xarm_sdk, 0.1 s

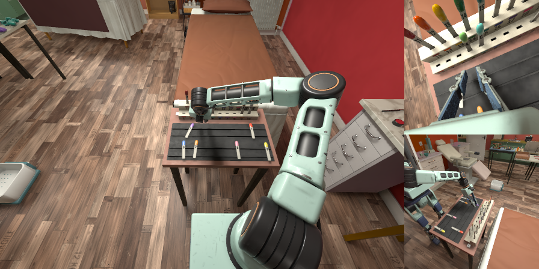R 585 138 71, 47 -2 -88, -16 -99 -6, 27. Base. Camera -6 135 712, 61 0 -80, 0 -100 0
arm.set_servo_cartesian([584.7, 138.3, 70.9, -176.0, -28.0, -11.0])
arm.set_gripper_position(166)
base.move(0.0, 0.0, 0.0)

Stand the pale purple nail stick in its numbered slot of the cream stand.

arm.set_servo_cartesian([576.3, 153.4, 70.4, -176.4, -18.9, -12.3])
base.move(0.1, 0.0, 0.0)
